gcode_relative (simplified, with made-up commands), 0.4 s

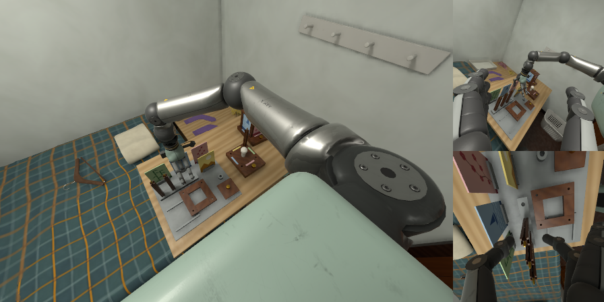R 569 -82 229, -1 0 -100, -100 9 1, 47, tips 0 -33 145, 23 101 131, 0 32 147, -23 103 129. L 374 319 579, 51 -85 -9, -78 -51 38, 126, tips 0 76 145, 23 -74 147, 0 -74 147, -23 -74 147. Base. Head -35 53. Camera 116 -40 869, 49 -35 -80, -57 -82 0

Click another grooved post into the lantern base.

T1 G91 G1 X9.0 Y24.6 Z-13.5 A-0.3 B0.3 C5.1 S47.3
